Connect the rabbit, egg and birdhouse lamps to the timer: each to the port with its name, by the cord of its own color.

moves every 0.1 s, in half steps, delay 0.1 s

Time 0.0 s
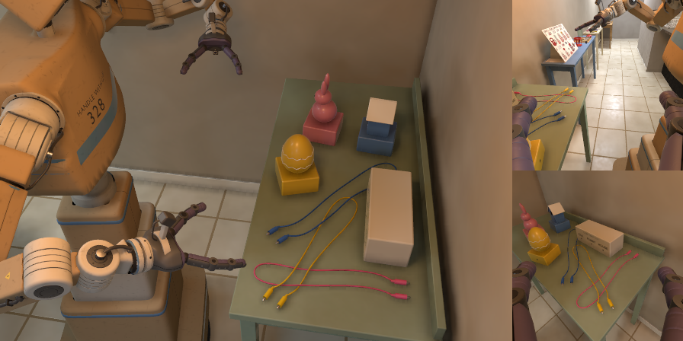C544 R480687400578533553553510416126t500426646i500574647e375685365 L470684540496519402400498504126t500575646i500426647e421685627

R497496501 L497498501
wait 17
Rt500501500i500499500 L499498502502500497500t500499500i500501500
Rt500512500i500488500 L507502504506504483500t500488500i500512500
L516504505514510466500i500512500
Rt500510499i500490499 L521508504521514452500t500489500i500511500e536454499
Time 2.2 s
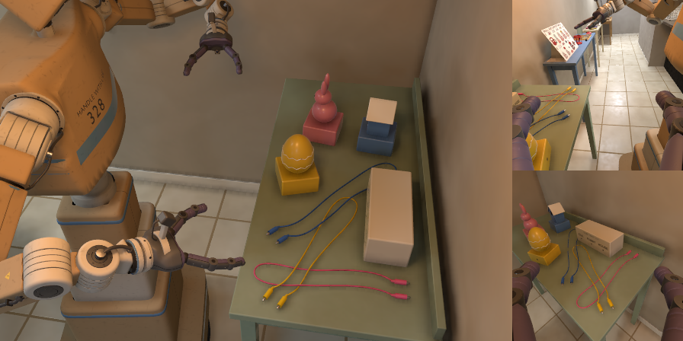C544 R480687400578533553553510416112t500435647i500564647e374685365 L472685541495525403401511508112t500565646i500436647e424682627

Rt500507499i500490499 L526510504523518444500t500493500i500511500e535442501
R497498501t500506500i500489500 L526510507527522439500t500494500i500511500e536436499
Rt500506500i500488500 L525510506527526439500t500495500i500511500e538440493
Rt500506500i500488498 L523510505527528442500t500494500i500511500e535440489
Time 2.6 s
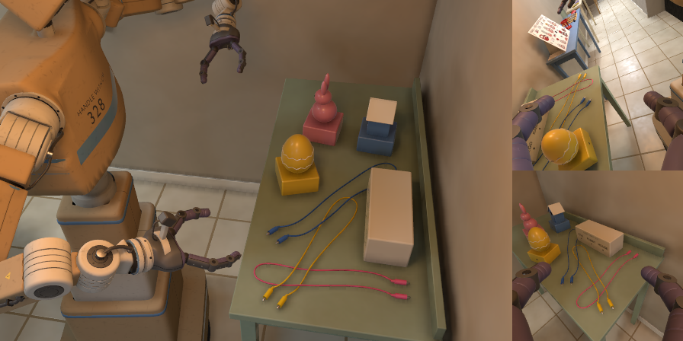C544 R480687400578533553552510415091t500444646i500551647e374685365 L478688542495544410417549528091t500556646i500448647e431669626

Rt500507500i500488494 L522508502526530443500t500493500i500511495e532440487
Rt500508500i500487488 L519506503526534443500t500492500i500511491e531440484
Rt500508499i500487486 L516506501526536443500t500492499i500513484e527444484
Rt500508496i500489490 L514504500525538445500t500492496i500511488e523450482
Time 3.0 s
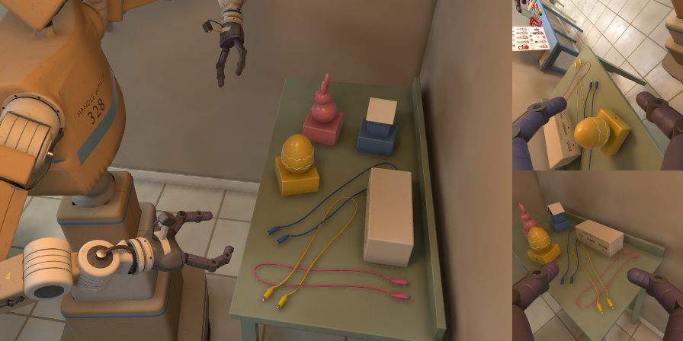C544 R480687400578533553553510416064t500453646i500534635e374685365 L483691542497562422454569557066t500547646i500464638e437657623

Rt500508492i500490495 L511504497527540446500t500492493i500510493e523452482
Rt500509490i500491499 L508502498527542449500t500492490i500510498e520452479
Rt500512488i500495499 L506500499528544447500t500488487i500506499
Rt500510492i500495500 L502500497527544449500t500490491i500505500
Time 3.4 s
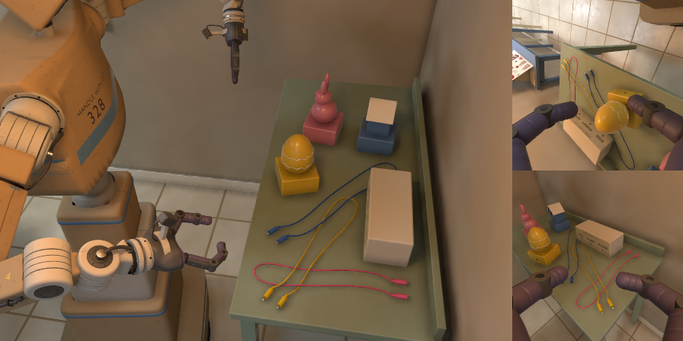C544 R480687400578533553553510416041t500466635i500523631e374685365 L485693542502577437504563577042t500535635i500476631e441647619

Rt500507496i500496500 L499498497528546451500t500492495i500505500e508454484
Rt500505499 L495496497530548453500t500495499
Rt500505499 L492496497533548452500t500495500
Rt500507500 L491496499534550453500t500495500e503454481
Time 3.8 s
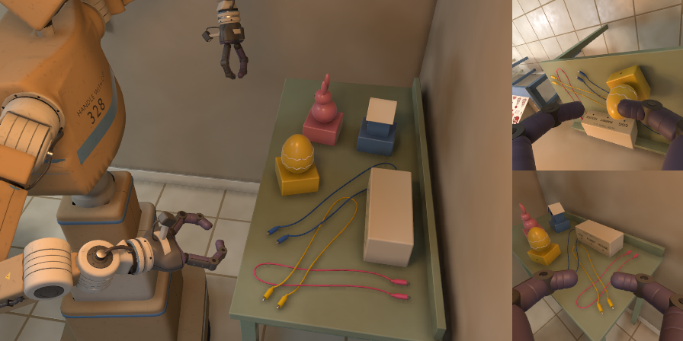C544 R480687400578533553553510416028t500475630i500520631e374685366 L485693541513587453552534578029t500526630i500480631e443638616

Rt500506498i500494497 L490494501534550457500t500495499i500503499e499448478
Rt500503500i500499500 L487494501537550460500t500490496i500512494e500448474
Rt500504498i500492497 L486494503539550461500t500498499i500504498e500448469
Rt500510495i500484492 L485494505541550464500t500494497i500510495e499446468
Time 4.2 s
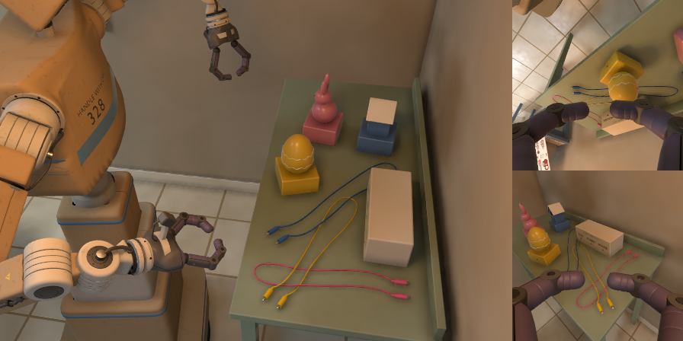C544 R480687400578533553553510416019t500480629i500516629e374685365 L484692542527592471583494556013t500517628i500488627e442627611

Rt500500501i500503501 L485494505543548466500t500502502i500493503e497442460
L487496506539542472500t500502502e498454461
L488496504529532480500e497464467
L492496505516518489500e497476479
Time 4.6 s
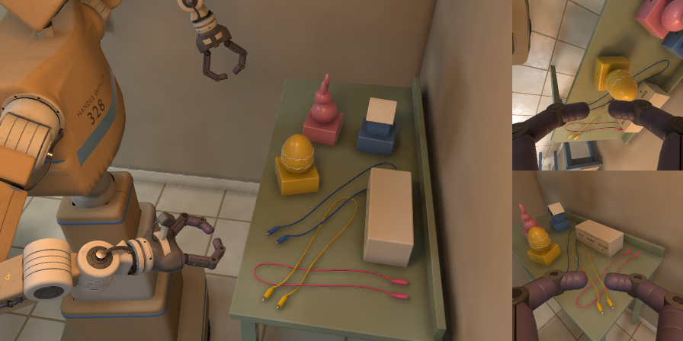C544 R480687400578533553553510416019t500481630i500517630e375685365 L482692543539591486591464522020t500519630i500482630e441616603

hold
hold
hold
hold
hold
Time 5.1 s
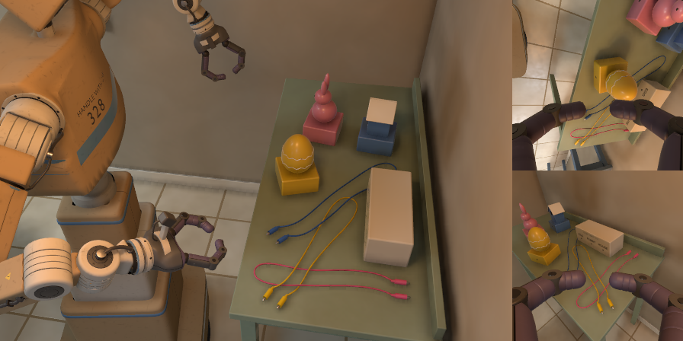C544 R480687400578533553553510416022t500481630i500519630e375685365 L482692543540591487591462519022t500520630i500481630e441615602

R496496502 L496498502
R495494504 L493496503
R495494504
hold
hold
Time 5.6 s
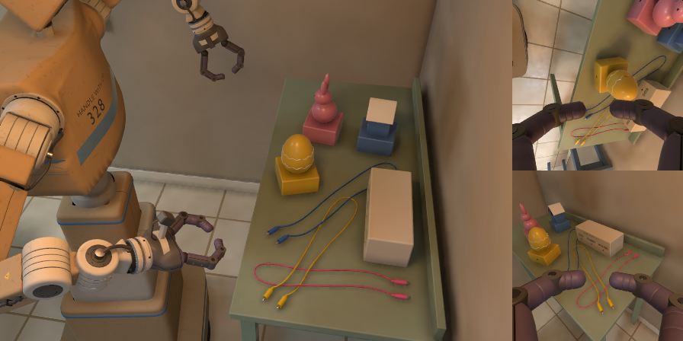C544 R480686400578533553553510416022t500481630i500519630e374685365 L481691543540591487591462519022t500520630i500481630e441615603

hold
R498496503
R499496506498498496500 L498498503
R501494513493494493500
R503494518490490489500e516506501
R506492525488488485500e521514504
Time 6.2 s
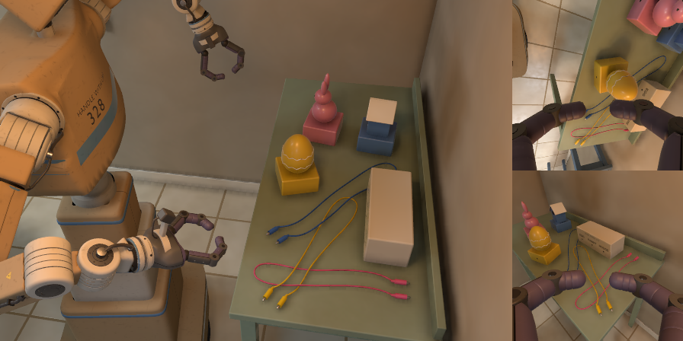C544 R480686402578531555556504417022t500481630i500519630e376685366 L481691543540591487591462519022t500520630i500481630e441615603

R507490530486484482500e524514503
R509488539481480478500e527512503
R510486544477478473500e533514504
R510484551474476467500e537514505
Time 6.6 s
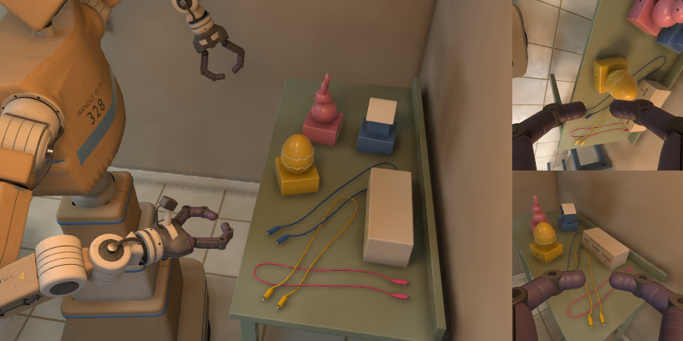C544 R483684410574527561566483427022t500481630i500519630e381689367 L481691543540591487591462519022t500520630i500481630e441615603

R512480557471472463500e542516505
R510476563469470459500e548514506
R509472569466468453500e553512510
R507468575463466446500e557508510
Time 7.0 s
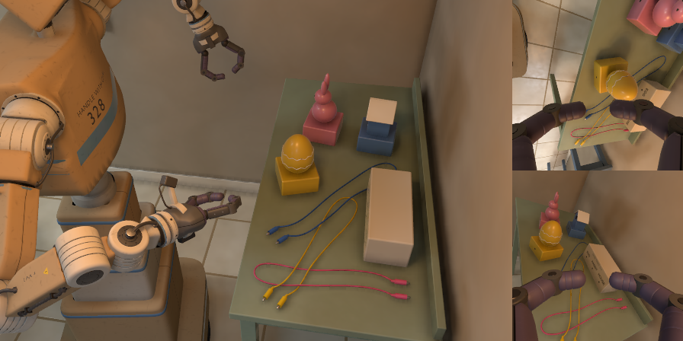C544 R486680424567520571569447450022t500481630i500519630e391692368 L481691543540591487591462519022t500520630i500481630e441615603

R506466581460464440500e565504510
R502464586458462436500e569498510
R497460588456460430500e572492512
R490458591455458425500e574484513
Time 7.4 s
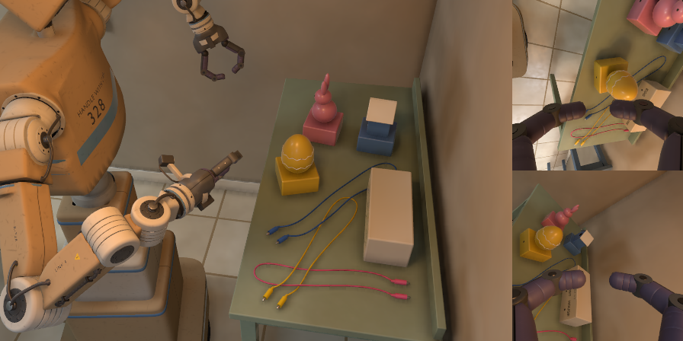C544 R486672442554516583542410490022t500481630i500519630e405692370 L481691543540591487591462519022t500520630i500481630e441615603

R485460592454458419500
R480462592453458414500
R474464590452456411500
R470470582453454409500e573450515
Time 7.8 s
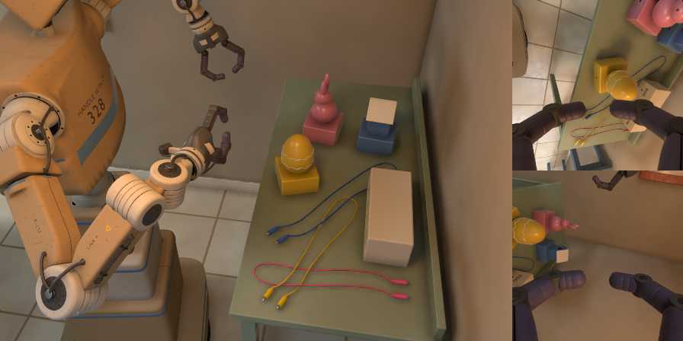C544 R482665462536518592478406527022t500481630i500519630e422686374 L481691543540591487591462519022t500520630i500481630e441615602

R467474579452452404500e568436512
R465482570454452405500e561432515
R462492564452452406500e557428519
R462502557451450408500e551424520
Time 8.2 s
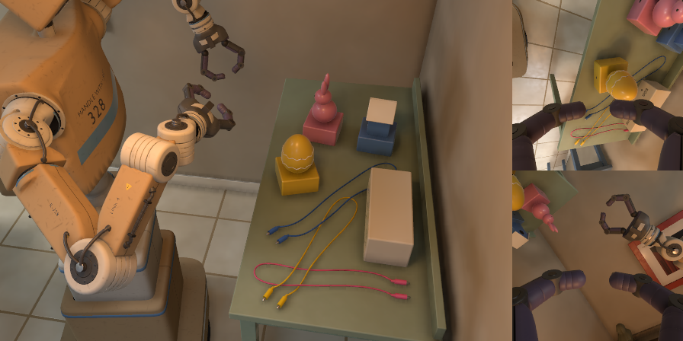C544 R475662477519532593415459532022t500481630i500519630e435671377 L481691543540591487591462519022t500520630i500481630e441615603

R467514545453450414500e542418519
R470524536451446417500e536412522
R476532523449448423500e531412526
R483538508449448428500e520410524
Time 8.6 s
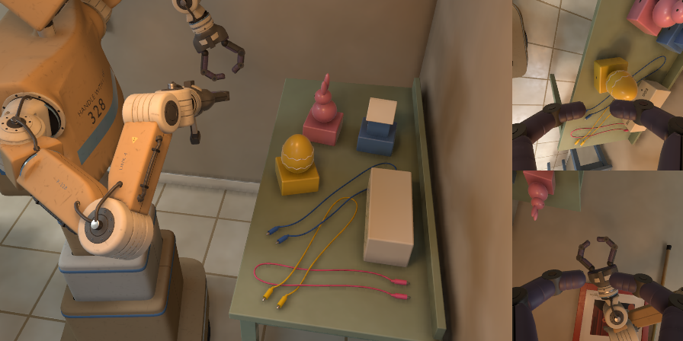C544 R469668485512555582403525497022t500481630i500519630e443653382 L481691544540591487591462519022t500520630i500481630e441615603

R491540492449450435500e510412522
R498538477447452438500e502410523
R506534464446454443500e493410522
R514528452448456448500e486416519
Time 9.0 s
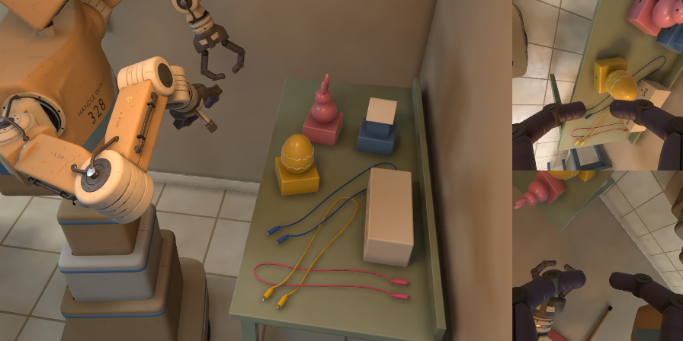C544 R469678480516577561433554450022t500481630i500519630e443634386 L481691544540591487591462519022t500520630i500481630e441615603

R519520443449460454500e480422521
R522510438451464462500e476426520
R524504432450466466500e472430518
R523498429454472471500e469440516
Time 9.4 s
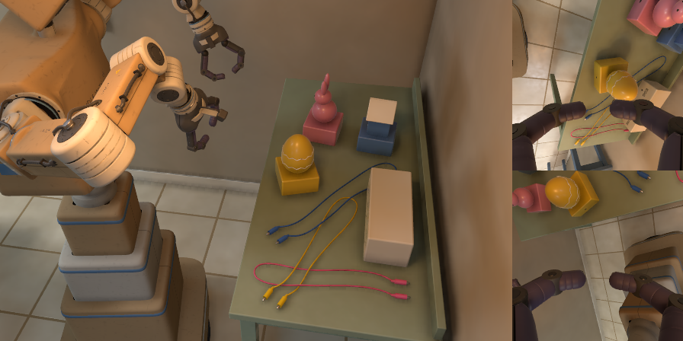C544 R474681466528589537468544416022t500481630i500519630e437618389 L481691544540591487591462519022t500520630i500481630e441615603

R521492428458474473500e467446515
R519486432462478478500e468452513
R516484437466482483500e470458514
R512484444468486487500e473466514
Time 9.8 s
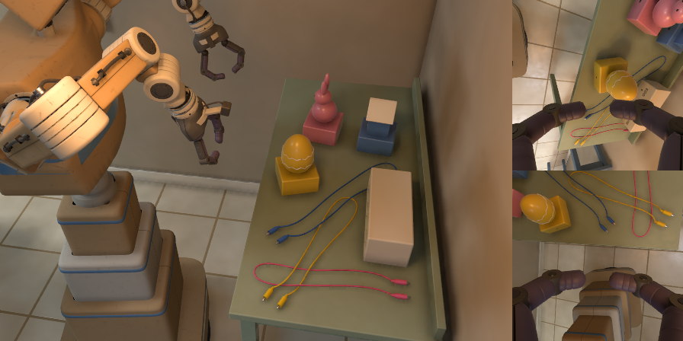C544 R480680451538591516489522403022t500481630i500519630e430607391 L481691544540591487591462519022t500520630i500481630e441615603

R510482450471488489500e476472511
R508482458478490491500e480476509
R504484467483494494500e484480507
R502488475488496497500e490488505
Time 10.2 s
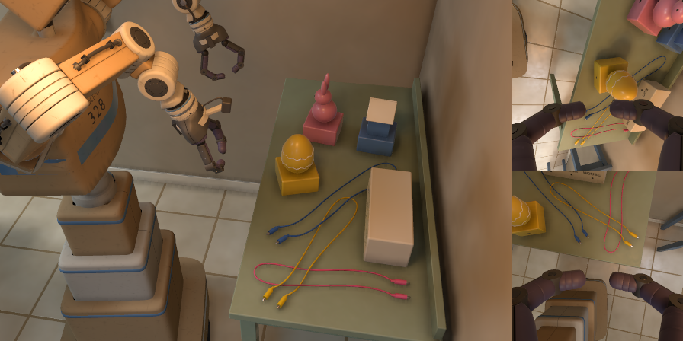C544 R482676441543590504498505400022t500481630i500519630e424602393 L481691544540591487591462519022t500520630i500481630e441615603

R500492486492498497500e495494504
R499496494e500498504
hold
hold
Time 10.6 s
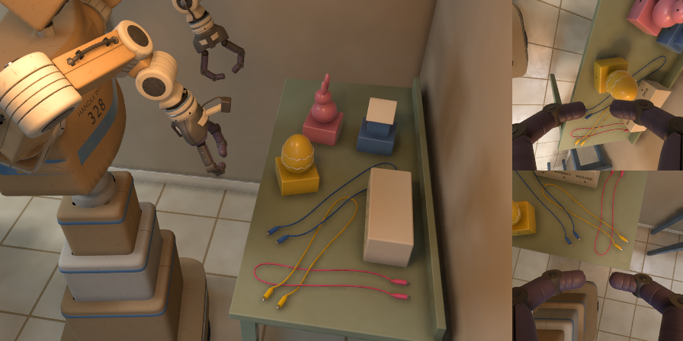C544 R482676438544590501499502400022t500481630i500519630e423601393 L481691544540591487591462519022t500520630i500481630e441615603

hold
R497502501e512514496 L497504501e509516501
R497516501e524542489 L497516501e517544503
R497532501e529566488 L497532501e521568504
R497544501e532576490 L498544499e521578501
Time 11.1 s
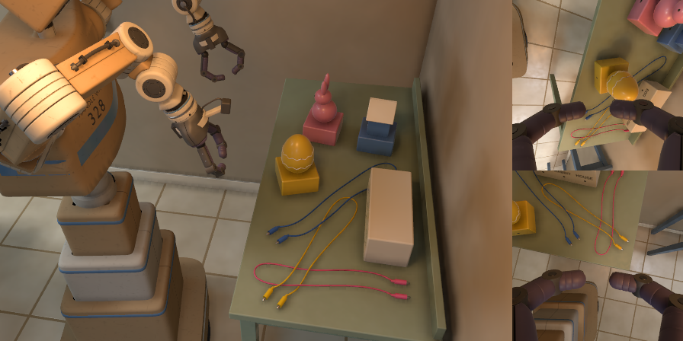C544 R482679439544590501499502400022t500481630i500519630e427609391 L481694544540591487591462519022t500520630i500481630e443623603

R497552501e534582491 L498552499e523582500
R497548501e529574495 L497548501e519574500
R497540501e520560498 L497540501e513558499
R497536501e514552500 L497536501e507548497
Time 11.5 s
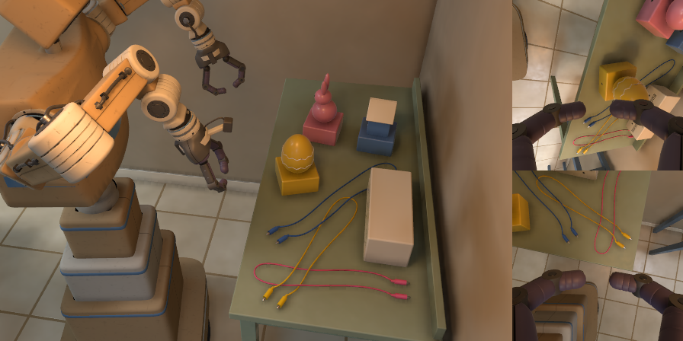C544 R483690438544590501499502400022t500481630i500519630e433624389 L481705544540591487591463519022t500520630i500481630e447638604

R497534501e509546501 L497534501500500500500e504542498
R497536501e506542501 L497536501e503542499
R497534501e503538502 L497534501e503538499
R497528501e502536501 L497530501e501534498
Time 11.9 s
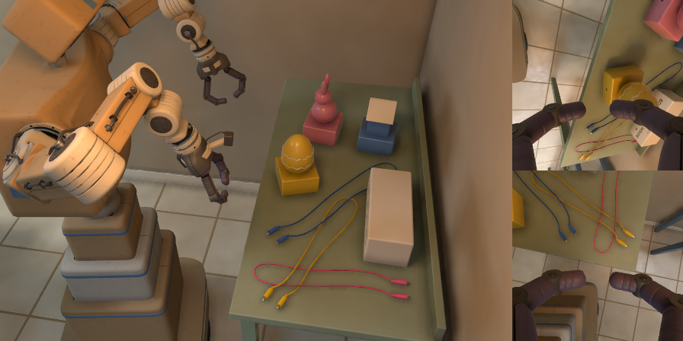C544 R482698438544590501499502400022t500481630i500519630e433633389 L481714544540591487591463519022t500520630i500481630e447647604

R497516501e499528502 L497516501e498526499
hold
hold
hold
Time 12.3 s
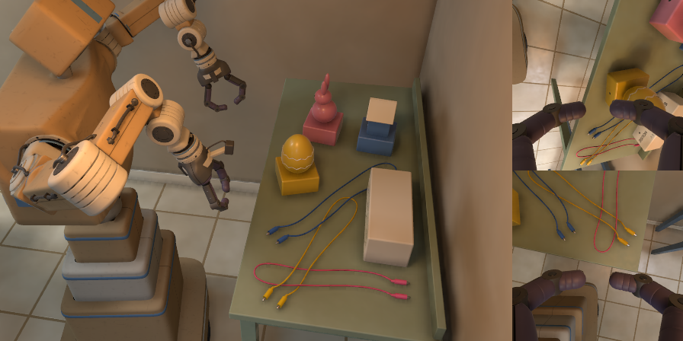C544 R482701438544590501499502400022t500481630i500519630e433637389 L481717544540591487591463519022t500520630i500481630e447650604

hold
hold
B500500498
B501502492
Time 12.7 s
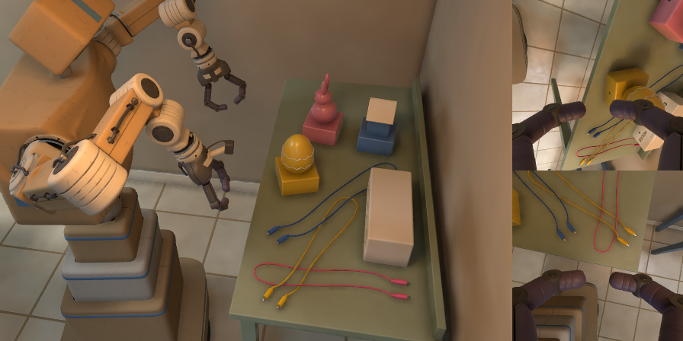C544 R482701438544590501498502400022t500481630i500519630e433637389 L481717543540591487591463519022t500520630i500481630e447650603

B503504484
B505505474
B506507465
B507509456
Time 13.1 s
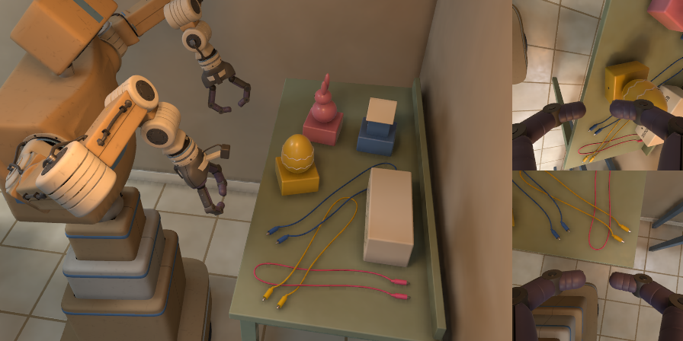C544 R480701433544590498491502400022t500481630i500519630e426637388 L486717538539591484592463512022t500520630i500481630e457650601

B509510448
B510511442
B511513435
B512514431
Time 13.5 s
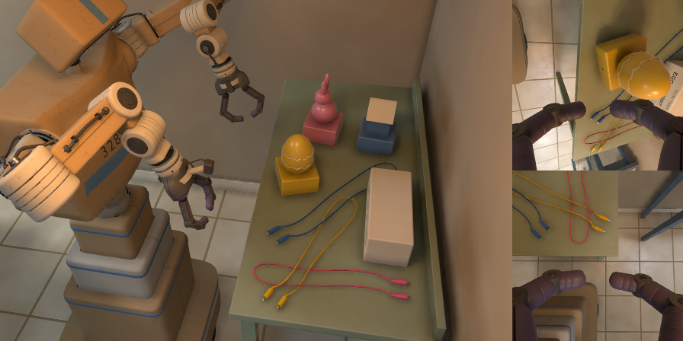C544 R471701422543590490474502403022t500481630i500519630e411637387 L496717524536591478593463496022t500520630i500481630e477650591

B514515425
B514516421
B514516419
B514516419
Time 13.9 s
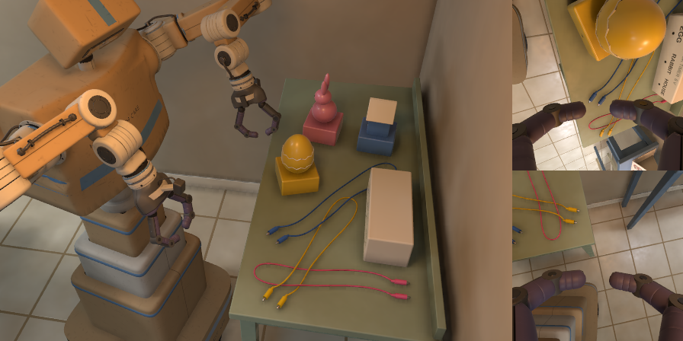C544 R456701410540590480452502412022t500481630i500519630e389637390 L505717503529591470589463474022t500520630i500481630e502650572

B514515420
B515516419
B514515423
B513515426
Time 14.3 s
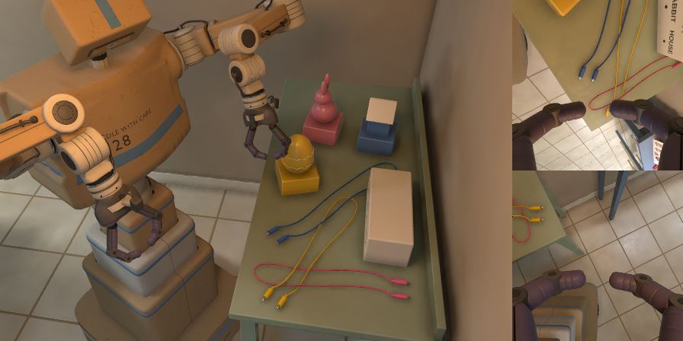C544 R439701401534590471432502426022t500481630i500519630e369637397 L508717480521591464580463453022t500520630i500481630e523650548

B512514432
B511513436
B510511443
B509510449
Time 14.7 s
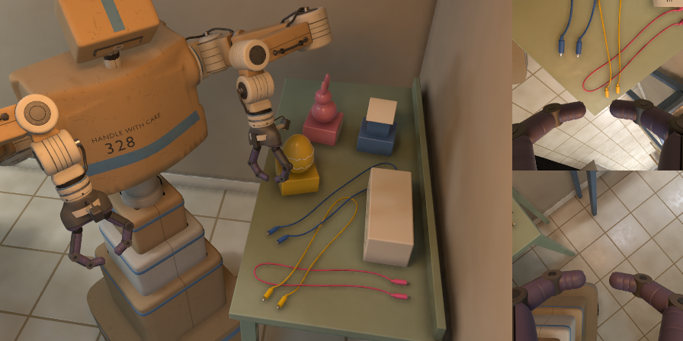C544 R424701397528590465419502441022t500481630i500519630e354637407 L507717461514591460570463439022t500520630i500481630e535650525

B507508458
B505507466
B504505474
B503503484
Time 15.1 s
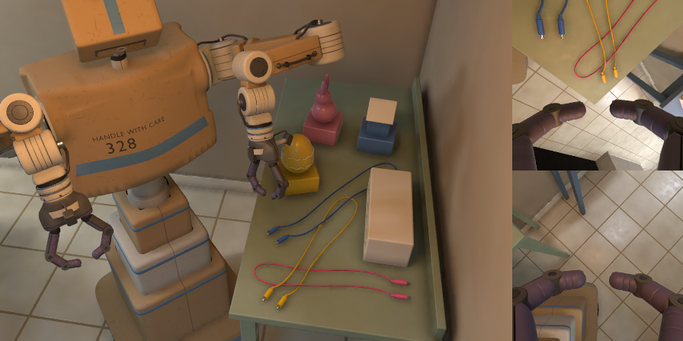C544 R415701397524590462413502450022t500481630i500519630e347637414 L505717451509591459562463431022t500520630i500481630e539650511

B502502493
hold
hold
hold
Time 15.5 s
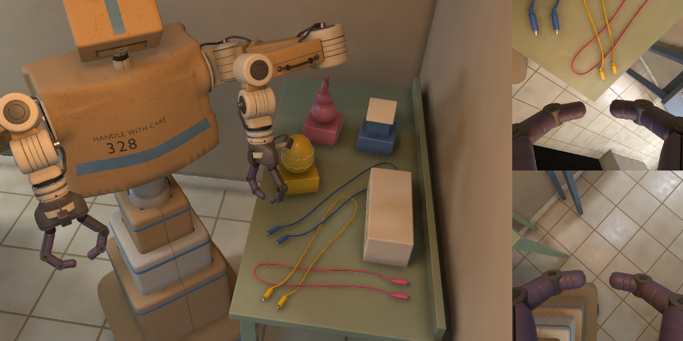C544 R414701396523590462413502451022t500481630i500519630e347637415 L505717450509591459562463431022t500520630i500481630e540650509

hold
hold
L506522506511500502500e499500497
L510546511523498505500e495498492
L514566518532498509500e490498486
